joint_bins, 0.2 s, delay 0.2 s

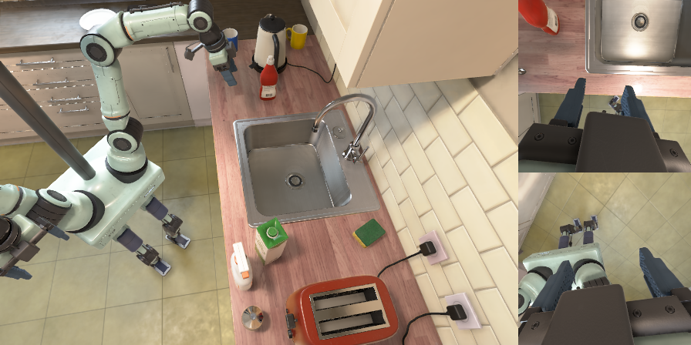R joints 5 -22 16 99 -15 100 6, 194 -241 1215, 0 0 -100, 0 -100 0, 94. L joints 33 -16 3 81 -16 80 -3, 240 475 1232, 25 22 -94, 53 -85 -5, 52. Torso joints 325. Camera 687 -135 1899, -23 44 -87, 86 52 4

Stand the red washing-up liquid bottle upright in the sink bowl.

128 128 128 128 128 128 128 255 136 136 113 130 131 93 137 141 128
